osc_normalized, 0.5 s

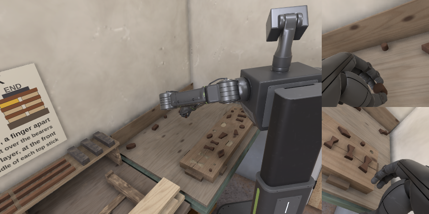R 372 -211 154, 4 2 -100, 86 50 4, 50, tips 13 8 104, 20 70 105, 5 71 106, -9 34 56, -18 33 50. L 504 329 98, 30 -9 -95, -38 -92 -3, 12, tips 13 -27 104, 20 -52 105, 5 -52 105, -8 -36 47, -19 -35 43. Base. Camera -684 523 837, 88 -2 -47, -8 -99 -11

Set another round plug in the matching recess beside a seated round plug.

[0.000, -0.002, -0.001, 0.000, 0.000, 0.000, -0.25, 0.000, 0.000, 0.000, 0.000, 0.000, 0.000, 0.000, 0.000, 0.000, 0.000, 0.000, 0.000, 0.000, 0.000, 0.000, 0.107, -0.742, 0.000, 0.006, -0.004, -0.530, 1.00, 0.000, 0.000, 0.000, 0.000, 0.000, 0.000, 0.000, 0.000, 0.000, 0.000, 0.000, 0.000, 0.000, 0.000, 0.000, 0.000, 0.000, 0.000]
